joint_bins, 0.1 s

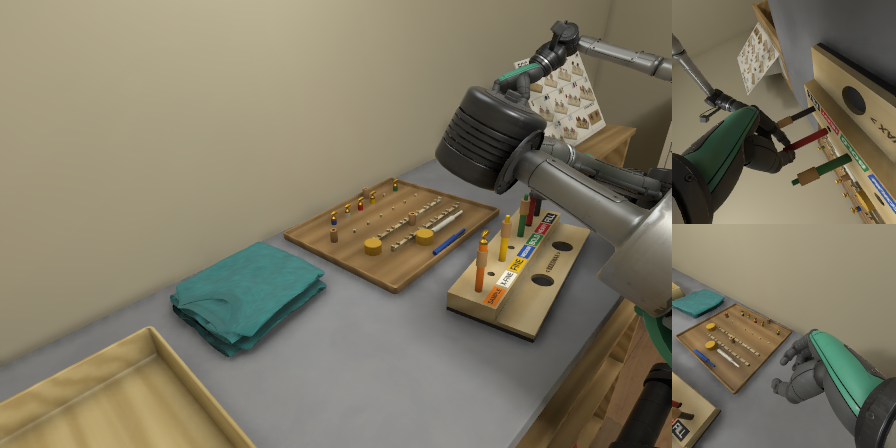R joints 113 63 -85 64 129 -76 -7, 609 -343 192, -20 54 -82, 94 34 0, 13, tips 15 27 124, 16 67 125, 6 43 74, -10 40 66, -21 39 60. L joints 124 0 -107 126 21 -87 34, 424 -149 119, 94 17 -30, -17 98 2, 1, tips 16 -34 125, 16 -56 126, 7 -44 67, -10 -41 60, -21 -40 55. Torso joints 152. Base. Camera 121 638 489, 66 -58 -48, -68 -73 -7

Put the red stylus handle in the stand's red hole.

128 128 128 128 128 128 128 34 128 128 128 128 128 128 128 128 128 128 128 128 128 128 128 128 127 127 127 128 128 128 0 128 128 128 128 128 128 128 128 128 128 128 128 128 128 128 128 128 128 128
